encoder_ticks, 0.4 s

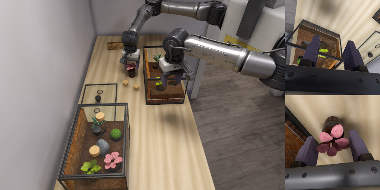R joints 93 57 -105 96 90 -78 -6, 538 -355 79, 0 0 -100, 71 -71 0, 62. L joints 105 16 -96 81 105 -90 -40, 566 30 246, 0 0 -100, 97 -25 0, 48. Torso joints 241. Base. Camera 976 468 739, -38 -61 -70, -85 53 0
3105,2692,855,3138,3077,1165,1980,62,3240,2232,954,2969,3237,1019,1590,48,241,0,0,2048

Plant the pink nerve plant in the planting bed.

3155,2700,890,3150,3110,1092,1979,60,3240,2232,954,2969,3237,1019,1590,48,241,0,0,2048
